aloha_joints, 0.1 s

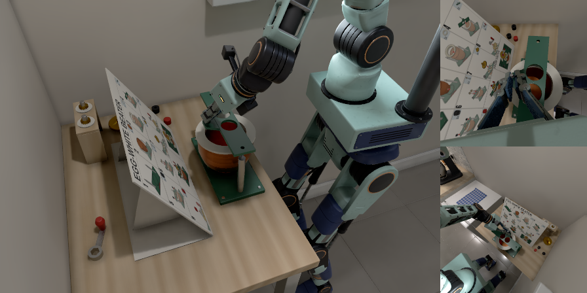R joints -10 15 22 126 125 -57 132, 433 37 206, 30 -53 -79, -88 -48 -1, 7. Torso joints 422. Base. Camera 574 720 758, -17 -70 -69, -97 24 0
[-0.175, 0.266, 0.391, 2.207, 2.184, -0.995, 2.303, 0.05, 0.422, 0.000, 0.000, 0.000]

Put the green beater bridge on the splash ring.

[-0.172, 0.267, 0.390, 2.210, 2.186, -0.993, 2.297, 0.00, 0.422, 0.000, 0.000, 0.000]
